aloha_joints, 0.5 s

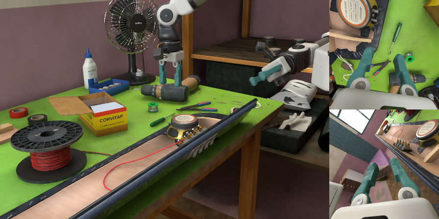R joints 69 112 53 134 -40 2 -56, 314 85 169, 21 97 -13, 78 -24 -58, 22. L joints -31 65 -48 78 -129 -60 -116, 558 169 145, 0 0 -100, 100 1 0, 39. Torso joints 732. Camera -53 956 423, 59 -73 -35, -78 -62 -3
[-0.545, 1.126, -0.838, 1.363, -2.255, -1.041, -2.016, 0.54, 1.202, 1.963, 0.923, 2.344, -0.705, 0.034, -0.977, 0.31, 0.732]

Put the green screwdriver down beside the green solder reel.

done
